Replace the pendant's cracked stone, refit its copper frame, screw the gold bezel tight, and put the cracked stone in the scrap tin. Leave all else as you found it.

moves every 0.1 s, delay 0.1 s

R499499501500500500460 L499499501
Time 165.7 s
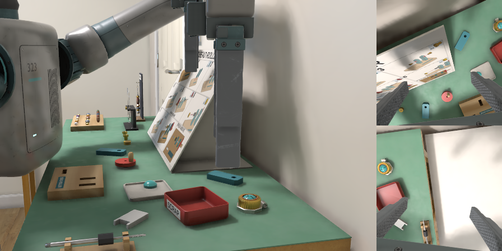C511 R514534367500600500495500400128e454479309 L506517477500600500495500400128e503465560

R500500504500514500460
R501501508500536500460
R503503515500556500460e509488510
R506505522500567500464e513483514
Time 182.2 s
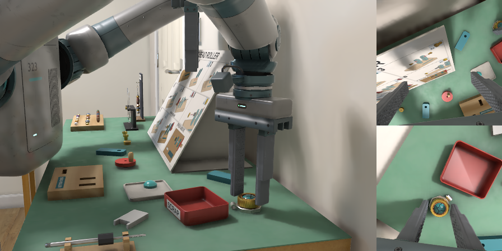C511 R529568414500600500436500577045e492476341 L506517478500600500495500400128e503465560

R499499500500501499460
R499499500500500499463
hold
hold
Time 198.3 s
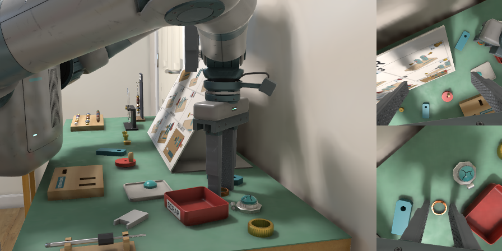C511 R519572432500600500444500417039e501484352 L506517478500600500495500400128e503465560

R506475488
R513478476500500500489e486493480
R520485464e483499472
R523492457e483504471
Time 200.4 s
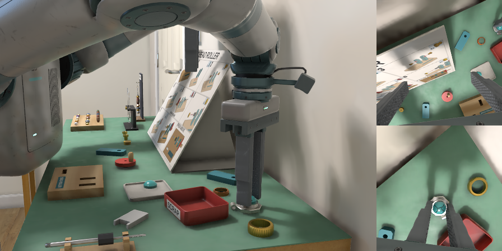C511 R529569414500600500444500417028e493485338 L506517478500600500495500400128e503465560

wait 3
R499500500500500500494
hold
hold
R499497500
R499493500
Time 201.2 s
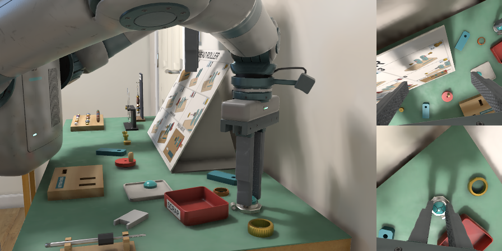C511 R529569414500600500444500417025e493485338 L506517478500600500495500400128e503465560

R498482500500503500500
R494473499500507499500
R480470496500510499500
R463475492500511500500e480483484
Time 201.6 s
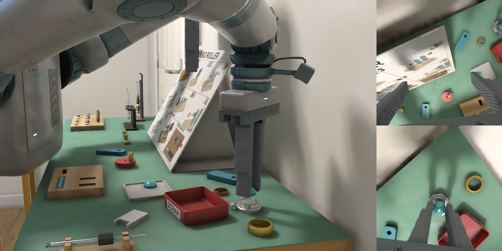C511 R528564413500600500441500419025e492483338 L506517478500600500495500400128e503465560

R450484489500512500500e477487480
R445493487500512501500e476490478
R452501489500512501500
R463507492500511501500
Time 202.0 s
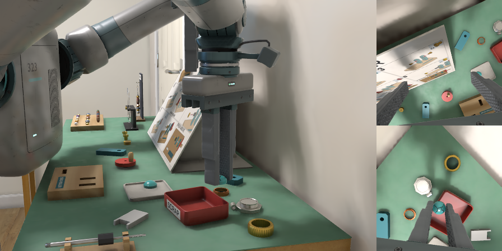C511 R514559410501600500431501428025e485478332 L505517477500600500495500400128e503465560

R478507496
R488505498
hold
R498500500500501500500
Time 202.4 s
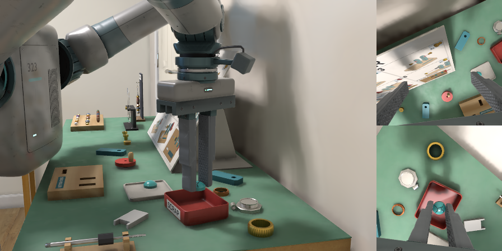C511 R507561408500600500426500433025e482478329 L506517477500600500495500400128e503465560

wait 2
R499499501
hold
R498503502
R497511505
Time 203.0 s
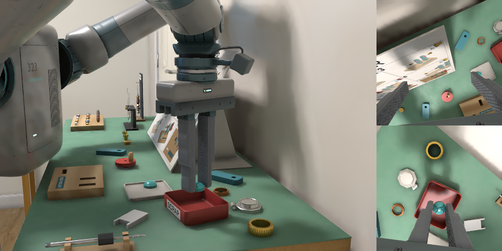C511 R507561408500600500425500434025e482479328 L506517477500600500495500400128e503465560

R497519506
R498523505
R499522503
R499517501
